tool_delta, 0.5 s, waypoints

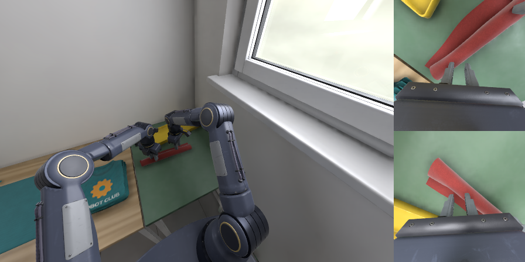R -123 645 547, 0 100 0, -34 0 -94, 24. L -251 641 455, 0 100 0, 94 0 -34, 24. Base. Camera 692, 0 68 73, 100 0 0

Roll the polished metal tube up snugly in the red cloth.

R500500494500500500499 L541460505 B500500500
